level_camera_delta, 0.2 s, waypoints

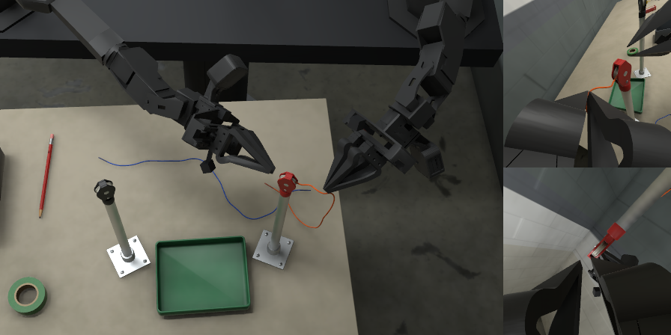R 59 870 440, 80 -12 -59, 43 80 42, 12. L 152 869 408, -65 45 -61, -28 61 75, 1. Camera 1178, 4 89 45, 100 -4 0

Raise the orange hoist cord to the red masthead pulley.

R500500500500500500500 L500500500500500500499
